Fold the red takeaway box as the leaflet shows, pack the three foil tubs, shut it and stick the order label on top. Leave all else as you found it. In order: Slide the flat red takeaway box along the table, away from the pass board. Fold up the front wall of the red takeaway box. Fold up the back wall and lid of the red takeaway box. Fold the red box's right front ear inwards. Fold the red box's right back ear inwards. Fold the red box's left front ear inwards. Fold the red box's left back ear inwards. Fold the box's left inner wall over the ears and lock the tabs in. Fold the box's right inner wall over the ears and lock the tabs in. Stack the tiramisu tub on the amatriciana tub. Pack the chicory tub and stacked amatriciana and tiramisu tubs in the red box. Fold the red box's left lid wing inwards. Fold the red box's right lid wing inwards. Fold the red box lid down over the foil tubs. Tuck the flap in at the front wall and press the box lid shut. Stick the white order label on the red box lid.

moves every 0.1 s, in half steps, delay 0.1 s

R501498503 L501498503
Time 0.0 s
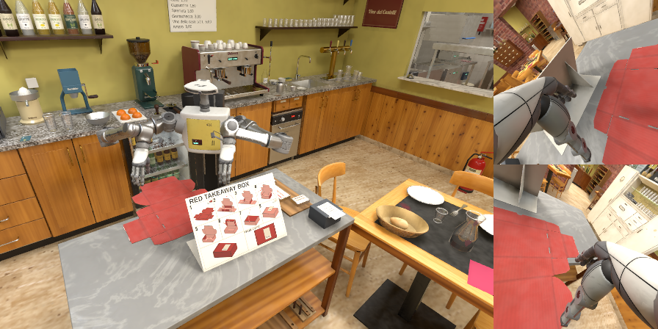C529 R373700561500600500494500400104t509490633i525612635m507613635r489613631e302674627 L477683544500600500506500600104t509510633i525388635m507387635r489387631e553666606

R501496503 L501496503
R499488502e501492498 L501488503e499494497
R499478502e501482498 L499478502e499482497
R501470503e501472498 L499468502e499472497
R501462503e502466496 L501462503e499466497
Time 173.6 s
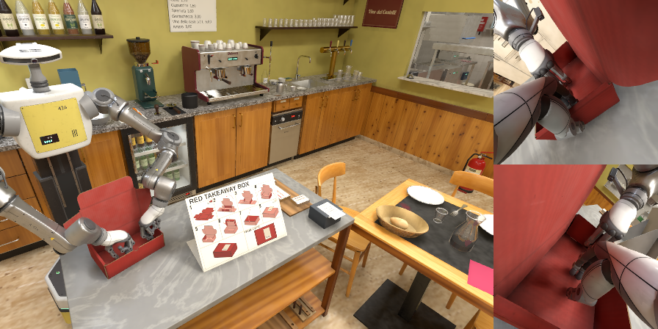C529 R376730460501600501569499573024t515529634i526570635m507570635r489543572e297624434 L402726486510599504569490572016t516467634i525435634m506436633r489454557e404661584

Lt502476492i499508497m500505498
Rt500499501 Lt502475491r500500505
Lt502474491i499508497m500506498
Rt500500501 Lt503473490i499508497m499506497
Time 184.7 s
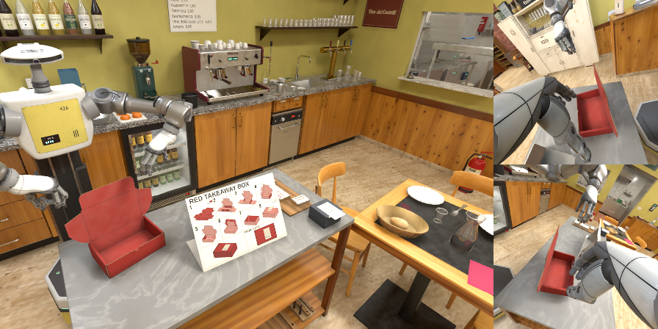C529 R345647432489598518585500553021t515532635i526570635m507570635r489543572e251570425 L410646501482598510547500588104t509510633i525388635m507388635r488392632e418622600

Rt498489502i500514503m500508502r500499506 Lr500498500
Rt496474502i500527503m500523503r499503529
Rt495468500i499531500m500530502r497533555
Rt495470496i499527496m500529499r498564551
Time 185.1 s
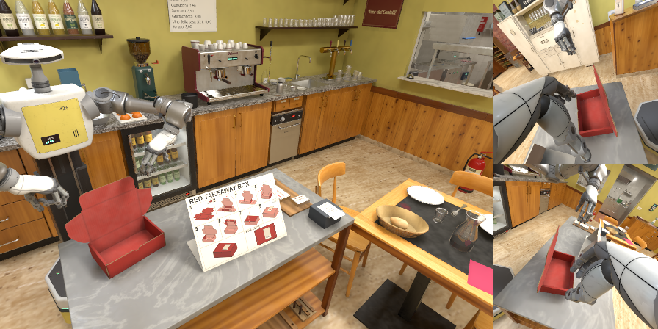C529 R345647432489598518585500553045t513520637i526585639m507579638r490541582e251570425 L410646501482598510547500588104t509510633i525388635m507388635r489387632e418622600

Ri499516496m500519498r498560527
Rm500513498r502534504
Rm500507498r502515498
Rr502508499
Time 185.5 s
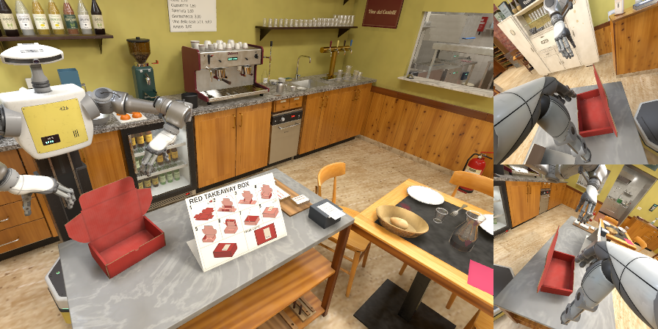C529 R345647432489598518585500553103t509491633i525612635m507609636r487605632e251570425 L410646501482598510547500588104t509510633i525388635m507388635r489387632e418622600

R501498503501500498500
R510494507502500492500
R527486514504502484500
R547476522507502472500e505522491
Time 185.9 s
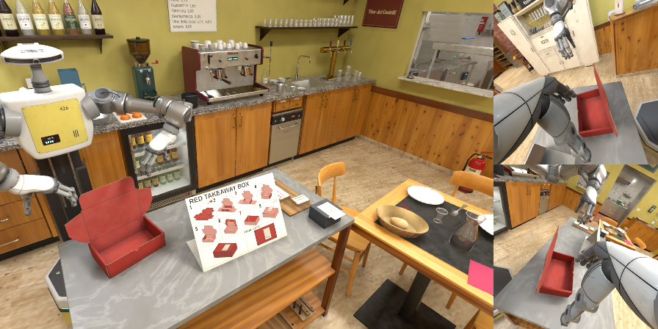C529 R346647432491598519584497553104t509490633i525612635m507613635r489613631e251571424 L410646501482598510547500588104t509510633i525388635m507388635r489387632e418622600

R565464526510504463500e504530488
R578450524512510454500e498540486
R582438515513516448500e493550483
R582428502515522445500e491556482
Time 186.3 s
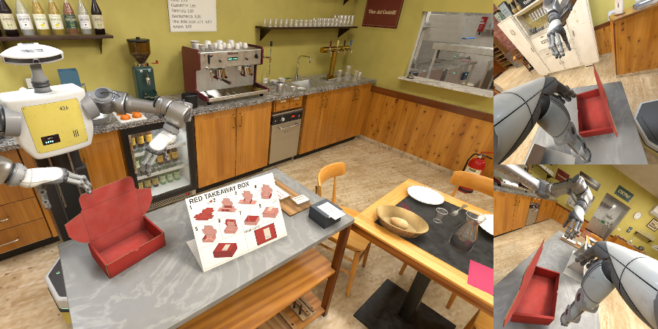C529 R361639437517595525583473549104t509490633i525612635m507613635r489613631e251576422 L410647501482598510547500588104t509510633i525388635m507388635r489387632e418622600

R573422484514530446500e485562481
R558426465513538453500e480568481
R542436445513546462500e475570483
R519454431511548474500e471574485
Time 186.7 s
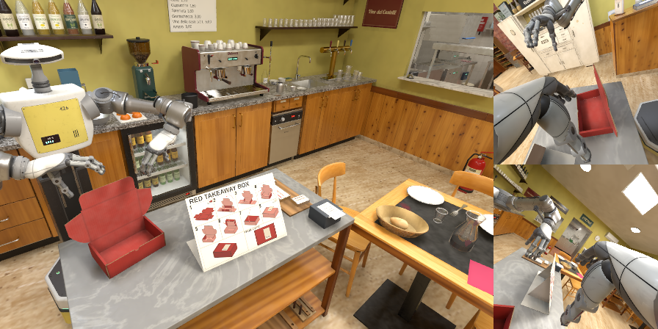C529 R379623433555580525575440529104t509490633i525612635m507613635r489613631e247587419 L410646501482598510547500588104t509510633i525388635m507388635r489387632e418622600

R494480428510546489500
R474506433510542507500e464574491
R458530442509536522500e467564494
R446552466507526535500e472554497
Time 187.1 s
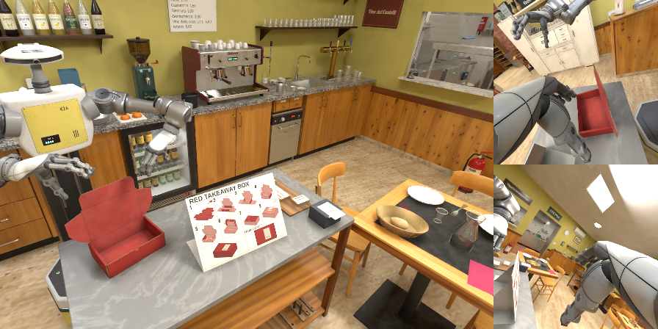C529 R380618417567573511574433499104t509490633i525612635m507613635r489613631e239600417 L410646501482598510547500588104t509510633i525388635m507388635r489387632e418622600

R438562482507518544500e480544499
R431562499507510548500e489540499
R425558515506500550500e496534500
R419552526505492547500e493526501
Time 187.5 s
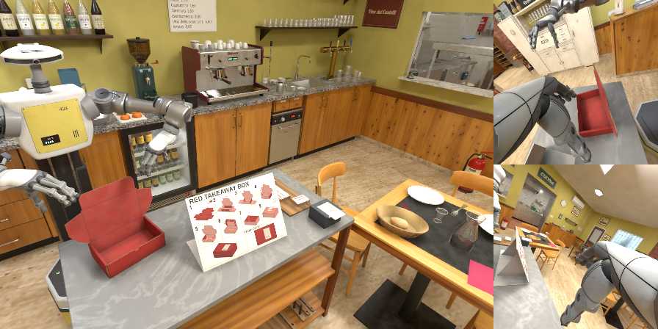C529 R366631412544589508589457484104t509490633i525612635m507613635r489613631e234610416 L410646501482598510547500588104t509510633i525388635m507388635r489387632e418622600

R418544532505486543500e497526501
R422534534505482539500e497522501
R426524534505480534500e502520501
R435516530503482529500e502518501
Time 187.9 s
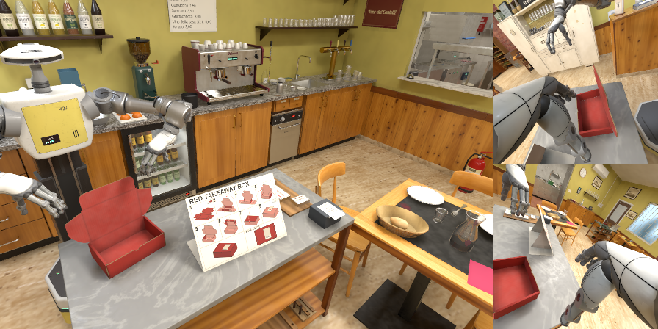C529 R348641419514598514599487491104t509490633i525612635m507613635r489613631e230615417 L410646501482598510547500588104t509510633i525388635m507388635r489387632e418623600

R450510524504484522500e504512500
R464506518503488515500e504508500
R478502511502492510500e504508500
hold
